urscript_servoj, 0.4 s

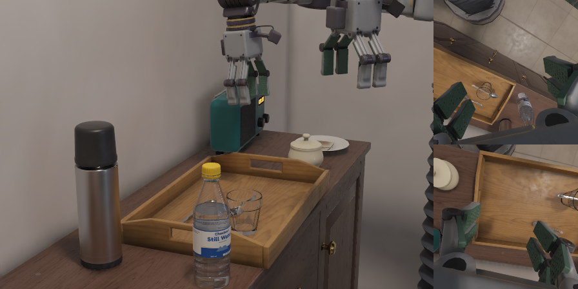R joints 97 47 -92 87 -78 93 -89, 615 -234 232, -9 10 -99, 77 63 0, 84. L joints 108 37 -92 92 -75 98 -124, 579 136 334, 0 0 -100, 0 100 0, 112. Torso joints 336. Camera 1246 1220 597, -34 -89 -29, -93 36 0
servoj([1.6884, 0.8121, -1.6028, 1.5143, -1.3658, 1.6269, -1.5481]) # right
rq_move(64) # right
servoj([1.8917, 0.6529, -1.6089, 1.6114, -1.3131, 1.7144, -2.1696]) # left
rq_move(0) # left
set_torso([0.336])

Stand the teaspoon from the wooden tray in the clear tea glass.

servoj([1.6372, 0.6835, -1.6052, 1.3305, -1.3609, 1.5359, -1.3007]) # right
rq_move(115) # right
servoj([1.8909, 0.6537, -1.6093, 1.6126, -1.3127, 1.7142, -2.1693]) # left
